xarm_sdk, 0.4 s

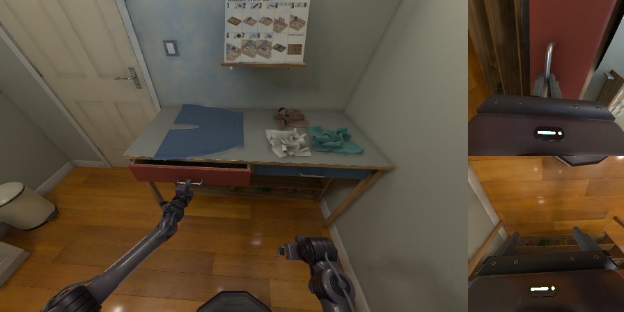R 326 -231 696, 26 0 -97, 0 100 0, 110. L 652 242 694, 96 -6 -27, 27 -2 96, 10. Base. Head 0 43. Camera 140 1 1375, 73 0 -69, 0 -100 0
right.set_servo_cartesian([325.6, -230.7, 696.3, -179.9, 14.8, 179.9])
right.set_gripper_position(850)
left.set_servo_cartesian([652.0, 242.3, 694.2, 105.4, 0.0, 86.7])
left.set_gripper_position(75)
base.move(0.0, 0.0, 0.0)
head.move(0.1, 43.0)

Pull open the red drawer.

right.set_servo_cartesian([325.0, -230.8, 696.6, -179.9, 14.9, 179.9])
left.set_servo_cartesian([608.8, 244.7, 695.1, 105.3, -0.2, 86.4])
left.set_gripper_position(0)
base.move(0.1, 0.0, 0.0)
